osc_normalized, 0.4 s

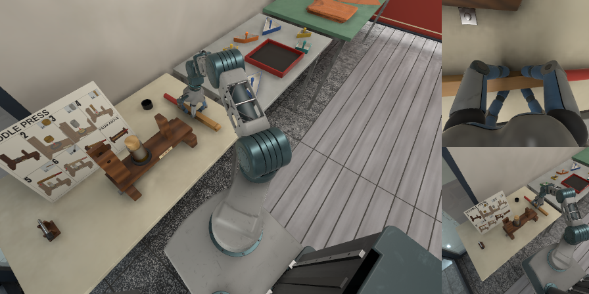R 640 -253 26, 14 13 -98, 82 -57 4, 41, tips 0 -29 155, 30 0 156, 0 30 156, -31 0 156. Base. Camera -7 116 791, 41 -36 -83, -66 -75 0

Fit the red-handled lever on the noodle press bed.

[-0.016, 0.022, 0.123, 0.000, 0.000, 0.000, 0.68, 0.000, 0.000, 0.000, 0.000, 0.000, 0.000, 0.000, 0.000, 0.000, 0.000, 0.000, 0.000, 0.000, 0.000, 0.000]
